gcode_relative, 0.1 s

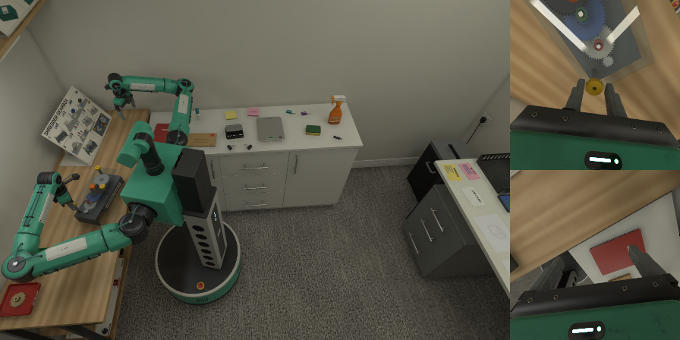R 457 -463 214, 1 0 -100, -8 -100 0, 110. L 482 146 139, 1 0 -100, -76 65 -1, 34. Base. Camera -552 720 1406, 13 -60 -79, -98 -20 0

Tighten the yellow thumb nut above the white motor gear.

T2 G91 G1 X0.0 Y0.0 Z0.0 A-0.2 B-0.1 C12.0 S33.8
